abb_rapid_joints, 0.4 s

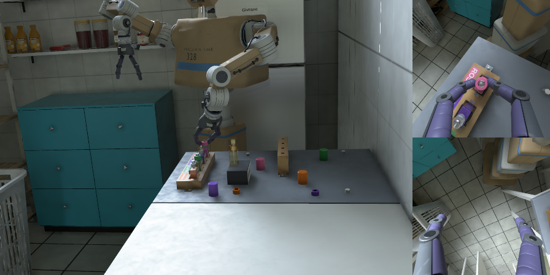R joints 132 42 -106 126 -82 32 82, 308 -269 307, 0 0 -100, 0 100 0, 126, tips 0 -74 146, 0 74 147. L joints 85 35 -107 69 -61 36 100, 400 224 87, -23 -51 -82, -89 45 -3, 19, tips 0 18 146, 0 -17 146. Torso joints 564. Base. Camera 1704 1317 581, -74 -61 -27, -62 78 -7
T_ROB_R: MoveAbsJ [132.4,41.8,-105.5,126.1,-82.5,32.5,82.4], vmax, fine, tool0;
T_ROB_R: g_MoveTo 126.1;
T_ROB_R: Set_thumb [0.0,-74.4,146.1];
T_ROB_R: Set_index [0.0,73.7,146.7];
T_ROB_L: MoveAbsJ [84.6,35.4,-107.4,69.0,-61.4,36.4,100.1], vmax, fine, tool0;
T_ROB_L: g_MoveTo 18.8;
T_ROB_L: Set_thumb [0.0,18.3,145.8];
T_ROB_L: Set_index [0.0,-17.1,146.2];
Set_torso [564.5];
Set_base [0.0,0.0,0.0];

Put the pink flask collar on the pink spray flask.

T_ROB_R: Set_index [0.0,73.6,146.8];
T_ROB_L: MoveAbsJ [84.5,35.5,-107.3,69.2,-61.3,36.2,100.2], vmax, fine, tool0;
T_ROB_L: g_MoveTo 33.7;
T_ROB_L: Set_thumb [0.0,27.0,145.8];
T_ROB_L: Set_index [0.0,-25.6,146.3];
Set_base [0.0,0.1,0.0];
